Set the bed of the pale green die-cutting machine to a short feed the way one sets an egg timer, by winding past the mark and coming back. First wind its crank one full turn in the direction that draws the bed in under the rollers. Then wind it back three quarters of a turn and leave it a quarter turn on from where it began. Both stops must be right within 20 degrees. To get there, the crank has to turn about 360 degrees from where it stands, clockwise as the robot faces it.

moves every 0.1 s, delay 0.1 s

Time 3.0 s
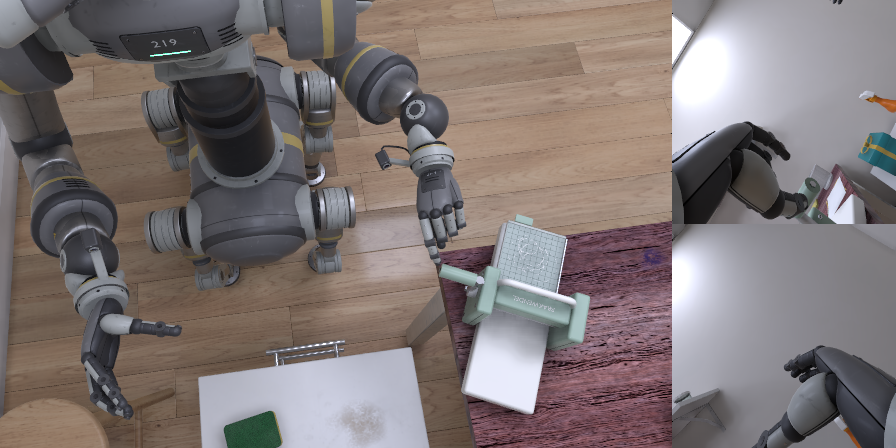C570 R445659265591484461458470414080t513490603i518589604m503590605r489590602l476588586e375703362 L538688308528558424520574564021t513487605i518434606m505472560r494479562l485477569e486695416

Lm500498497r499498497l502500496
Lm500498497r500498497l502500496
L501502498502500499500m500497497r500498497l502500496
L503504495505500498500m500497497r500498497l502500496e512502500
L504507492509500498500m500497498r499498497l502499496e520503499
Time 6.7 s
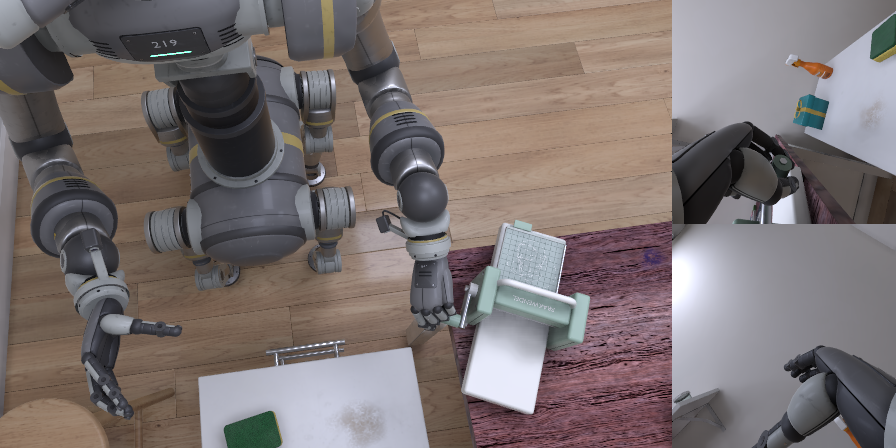C570 R445659265591484461458470414080t513490603i518589604m503590605r489590602l476588586e375703362 L539716288542585467530522593000t513469604i518449605m505466554r491468549l482469546e517701398

L504526514515500495500t501506502
L506521521512500496500t499503500m500501500
L508516525509500497500t499500499m500501499
L509509528505500498500m500500498
L509503529t499499499m500499498
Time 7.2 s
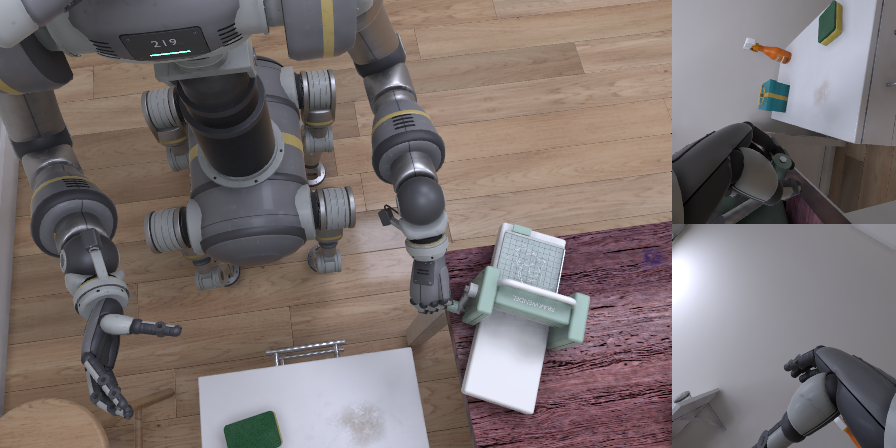C570 R445659265591484461458470414080t513490603i518589604m503590605r489590602l476588586e375703362 L543726300548587484530501595002t513472605i518449605m505467554r491468549l482469546e520699404

L509495529497500501500m500499498
L509488527493500503500i500502500m500499499
L508480523489500504500i499504499m500500501
L507475519485500504500i499507498
L504471513483500505500i499508497e499478530
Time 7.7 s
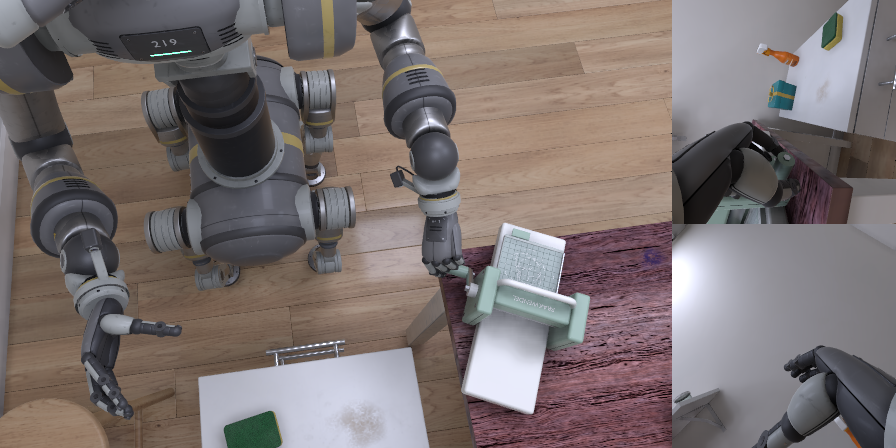C570 R445659265591484461458470414080t513490603i518589604m503590605r489590602l476588586e375703362 L547718313543585471530517594002t513472604i518448606m505466553r491468549l482469546e521688423

L502469506483500505500i499508497e500482521
L500469498483500505500i500505498e502487514
L497470491482500505500i500501499e502493507
L495474485484500505500i501498501e501502497
L493478479487500504500t500496499i501494502e499511488
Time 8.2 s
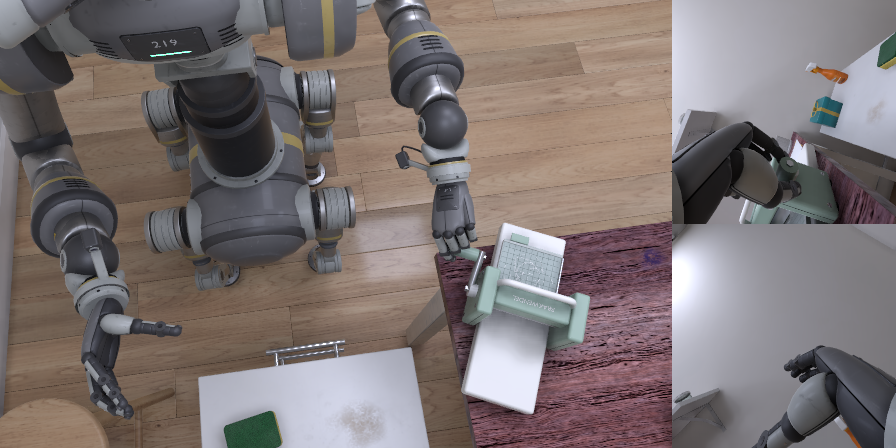C570 R445659265591484461458470414080t513490603i518589604m503590605r489590602l476588586e375703362 L546702310535576445527549583003t512475605i517453604m505466553r491468549l482469546e522682429

L493486477491500503500t501492499i501493503e497516482
L493493479495500502500t501489498i500497501e495517481
L494498485498500501500t501487498i500501500e496513484
L496500489t501489497e497509489
L498500494t501493497e498505494
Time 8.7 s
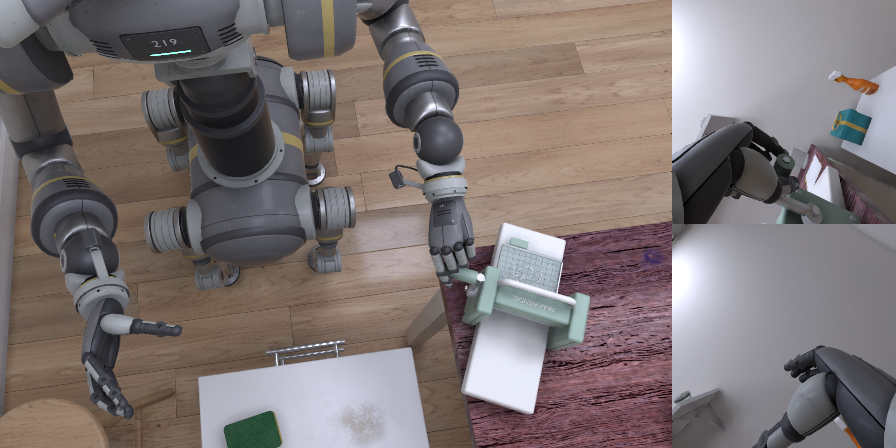C570 R445659265591484461458470414080t513490603i518589604m503590605r489590602l476588586e375703362 L543698300533571438525557578000t513466604i518448606m505466553r491468549l482469546e520690421

Lt501499498i499501499e499502498
L500499500499501500500t501504499i499502498
Lt500508500i499503498
L500500501500500500500t500510501
Lt499507502i500501500
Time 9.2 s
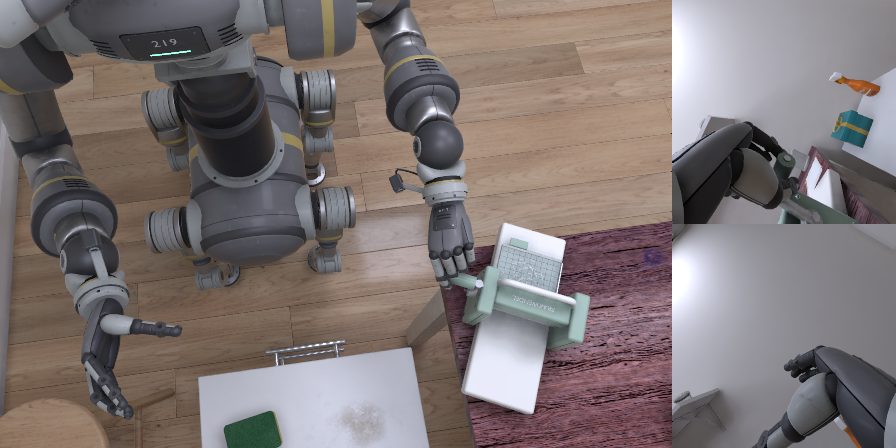C570 R445659265591484461458470414080t513490603i518589604m503590605r489590602l476588586e375703362 L543698299532571437525558578003t513473603i517450604m505466553r491468549l482469546e521690420

L501500504t500500501i500501501
L502500509501500500500t500496501i501503501
L504502514502500499500t500495500
L506506518504500499500
L507512521507500498500i500505499
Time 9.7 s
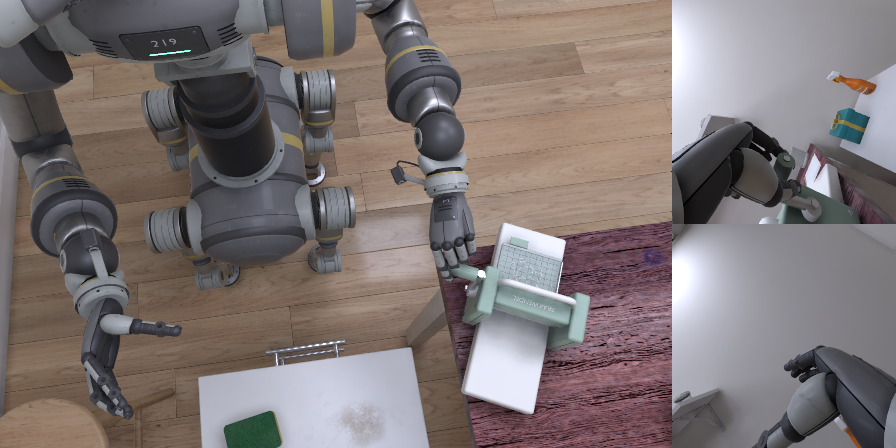C570 R445659265591484461458470414080t513490603i518589604m503590605r489590602l476588586e375703362 L545699305533573440526555580002t513472605i518449606m505466553r491468549l482469546e522685426

L507518521511500497500i499503498
L505524517514500495500i499499499e496497505
L504527511516500495500i498495500
L502529504517500495500i499495500m500500501
L500529498517500494500i500498500
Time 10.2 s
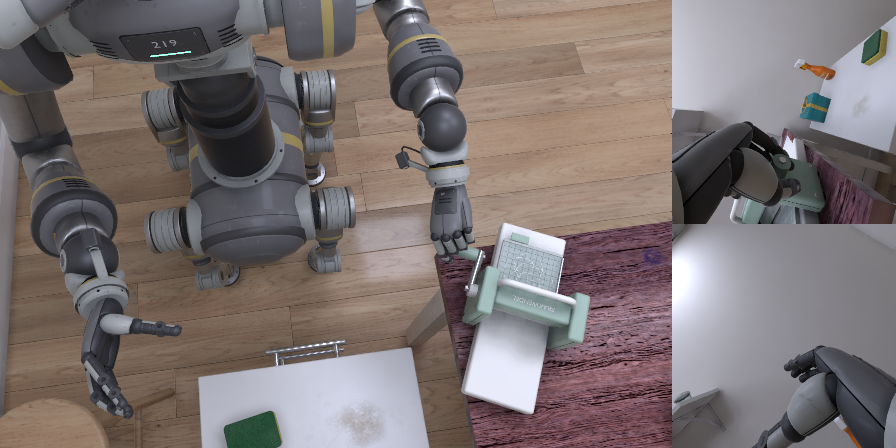C570 R445659265591484461458470414080t513490603i518589604m503590605r489590602l476588586e375703362 L547712313539583460529530591002t513472605i517447605m505466553r491468549l482469546e521684427

L497528492516500495500i501501500m500500502
L495526486515500495500i501502500m500501502
L494521480513500496500
L492516476510500497500i500501500
L491510473506500498500m500499500
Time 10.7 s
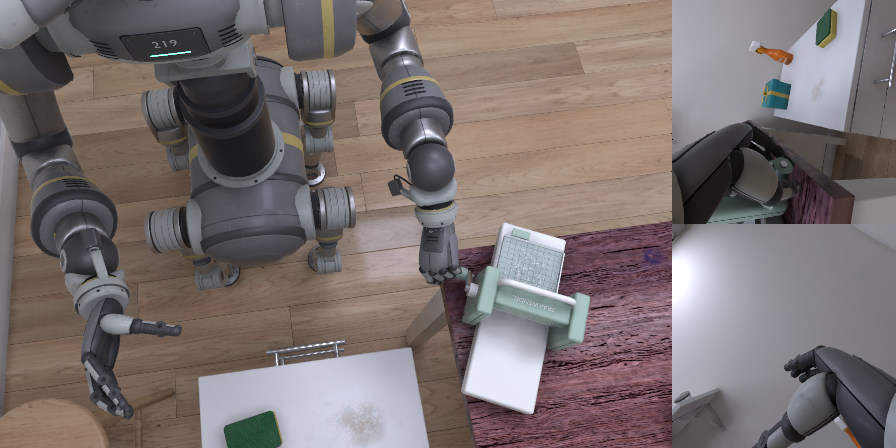C570 R445659265591484461458470414080t513490603i518589604m503590605r489590602l476588586e375703362 L545725306547587483531503595003t513473605i518449605m505467555r491468549l482469546e521695411

L490503471t499498499m500499499e494516468
L491495471497500501500t498494498m500498498
L491489472493500502500t498491497m500500498
L492483476490500503500t498490497m500501500
L494478480488500504500t498491498m500501501
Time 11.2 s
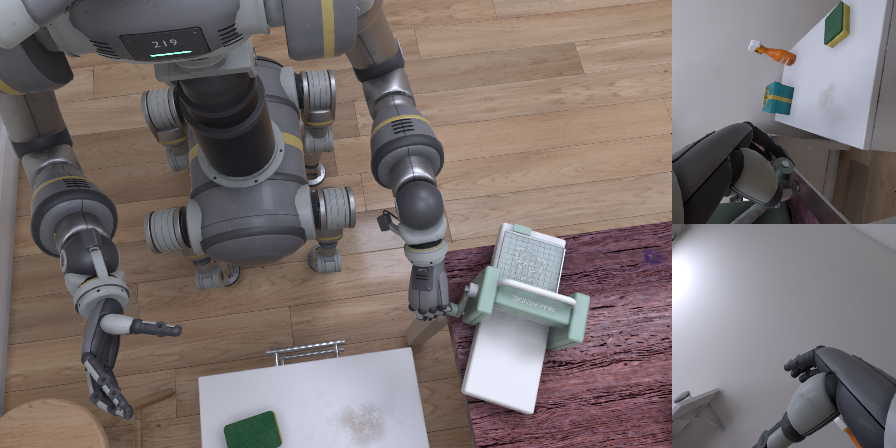C570 R445659265591484461458470414080t513490603i518589604m503590605r489590602l476588586e375703362 L540722291545586477530510595000t512469603i518449605m505466553r491468549l482469546e518701398

L496476487487500504500t498495499
L497478493488500504500t498498500
L499484497491500503500t499501501m500500502
L500489499494500502500t499503501
L500494500496500501500t500503500m500499502
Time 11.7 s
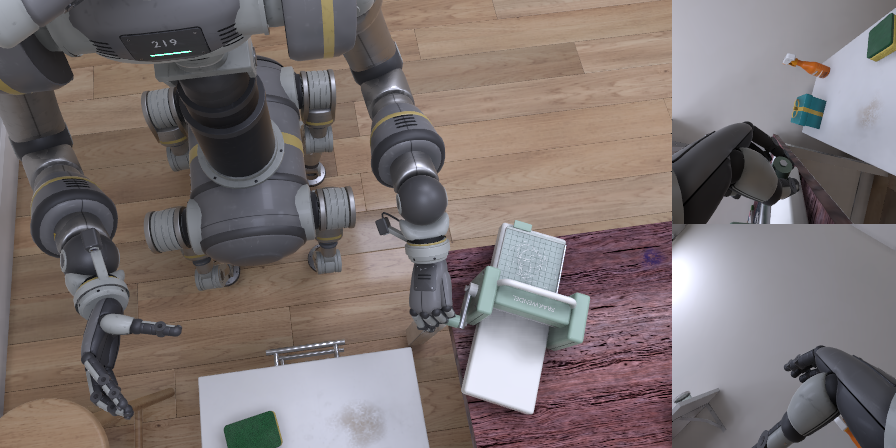C570 R445659265591484461458470414080t513490603i518589604m503590605r489590602l476588586e375703362 L539712286540583461529529591002t512472605i518449605m505466554r491468549l482469546e518701399

hold
Lt501499499m500500499
L500500500t502496499
Lt501505499i500493500
Lt503521500i500491501
Lt505530500i500487502
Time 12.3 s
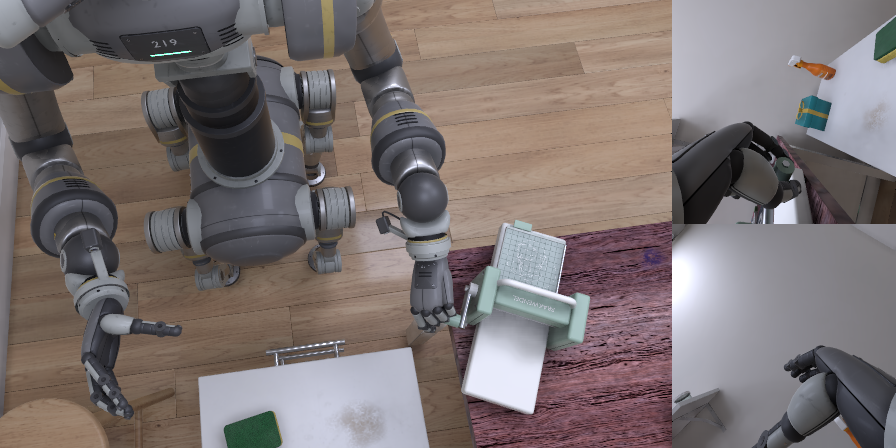C570 R445659265591484461458470414080t513490603i518589604m503590605r489590602l476588586e375703362 L539712286539582459529531591011t514479604i518444605m505466554r491468549l482469546e518701399

Lt501525499i500486501
Lt498512499i500488500
Lt496502500i500489499
Li500490499
hold
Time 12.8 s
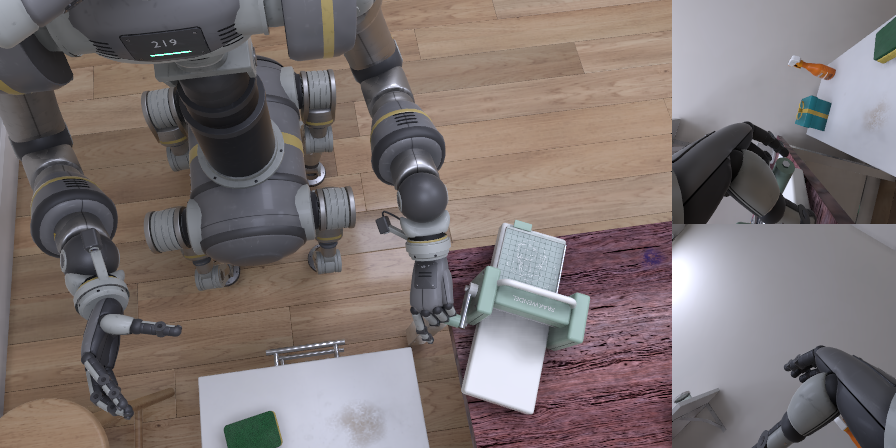C570 R445659265591484461458470414080t513490603i518589604m503590605r489590602l476588586e375703362 L539712286539582459529531591043t513501605i518425606m505466554r491468549l482469546e518701399

Lt500499500
hold
hold
L496491505498500501500t500499500i500501500m500493532r500497530l502504520
L491481511496500501500t500503500i500497500m499454551r498463552l499489541
L487473519491500503500t500506500i500493500r497451549l495455542
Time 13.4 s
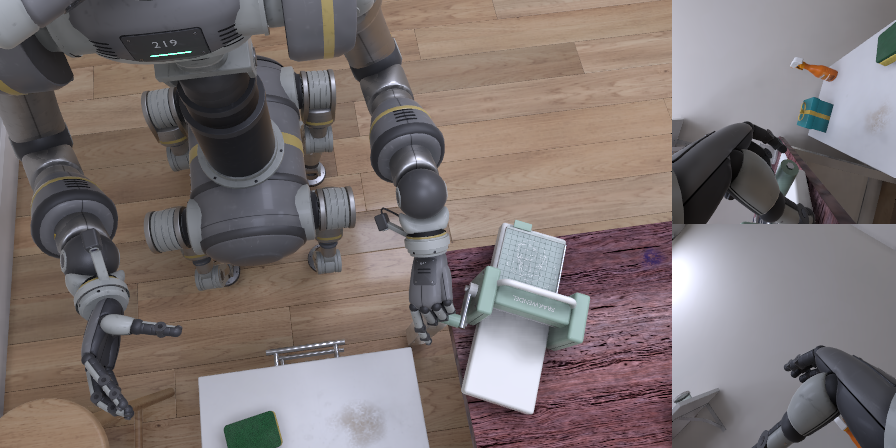C570 R445659265591484461458470414080t513490603i518589604m503590605r489590602l476588586e375703362 L537708289539582457529534590047t513500605i518421606m504461585r491466579l484473566e517700402

L487470524485500505500t500509499m501458520r498450524l492445523
L489476525482500505500t500508498i500493498m498477502r500469503l493455500e494479544
L492483524483500505500t500505499m499487500r500485498l499479494
L495491521484500505500i500497499r500492499l500492496
L498496517485500505500
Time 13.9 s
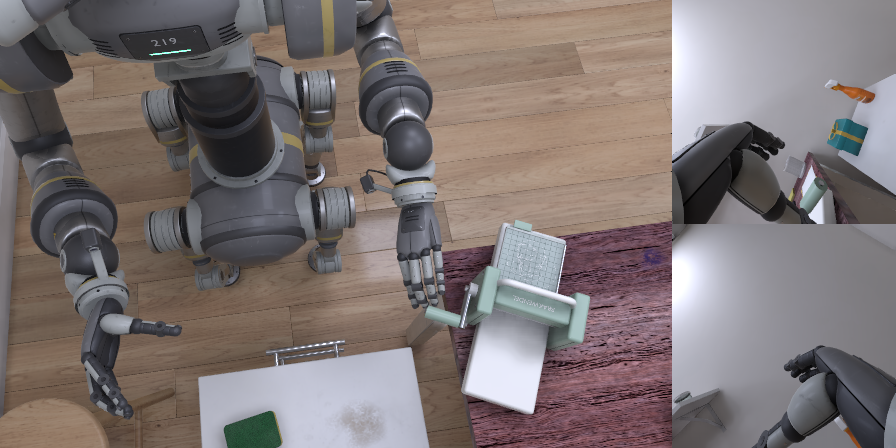C570 R445659265591484461458470414080t513490603i518589604m503590605r489590602l476588586e375703362 L531696301532568434524561575081t513511603i518413605m504412605r489411602l476414587e513690423

L499499512489500504500l500498499
L500500508493500502500
L500501504496500501500
hold
hold
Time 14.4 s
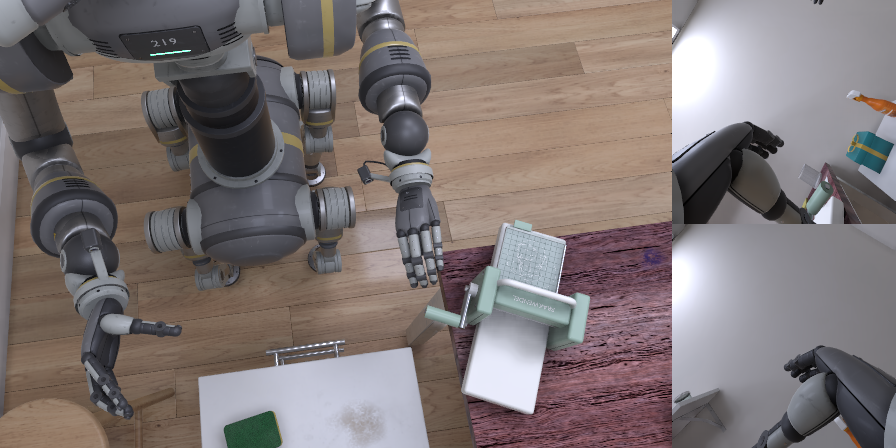C570 R445659265591484461458470414080t513490603i518589604m503590605r489590602l476588586e375703362 L531695304529561426521571567081t513511603i518411604m504411605r489410602l476412586e514684430

hold
hold
hold
hold
hold
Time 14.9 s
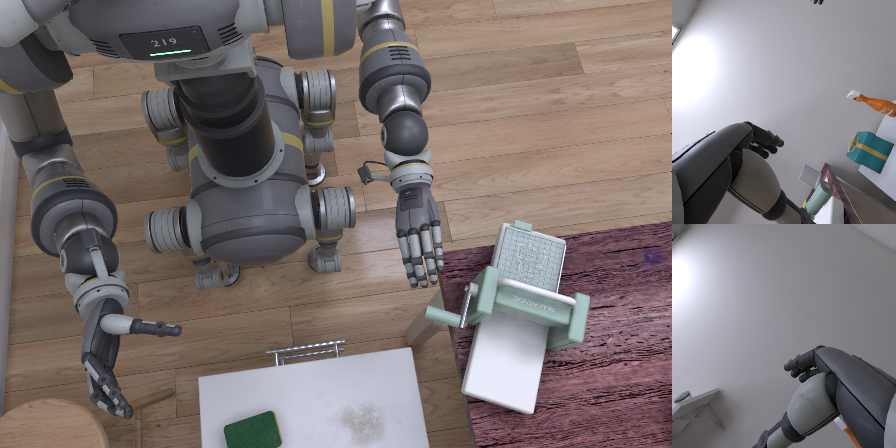C570 R445659265591484461458470414080t513490603i518589604m503590605r489590602l476588586e375703362 L531695304529561426521571567081t513511603i518411604m504411605r489410602l476412586e514684430

hold
hold
hold
hold
hold
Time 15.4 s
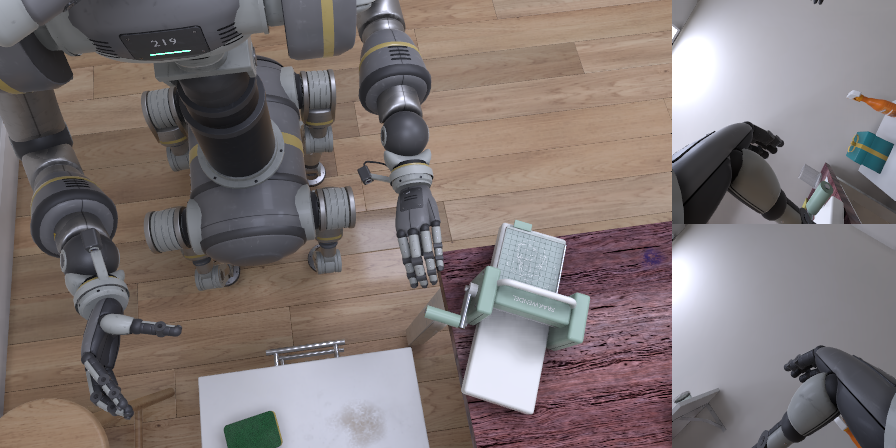C570 R445659265591484461458470414080t513490603i518589604m503590605r489590602l476588586e375703362 L531695304529561426521571567081t513511603i518411604m504411605r489410602l476412586e514684429

done
